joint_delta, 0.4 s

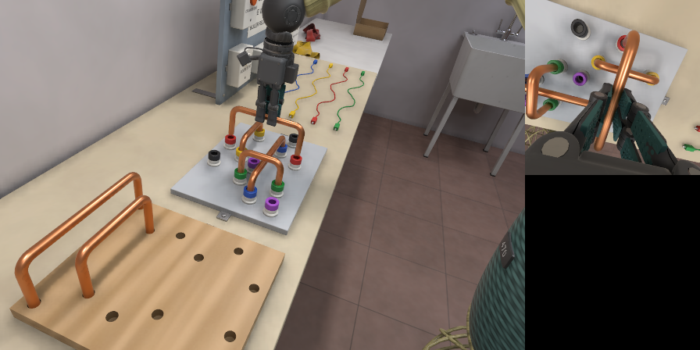R joints 140 33 35 110 124 61 43, 697 -200 113, 1 -1 -100, 8 -100 1, 13. Torso joints 563. Camera 415 516 479, 29 -76 -58, -89 -43 12

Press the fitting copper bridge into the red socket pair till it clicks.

R492501499502497490502487
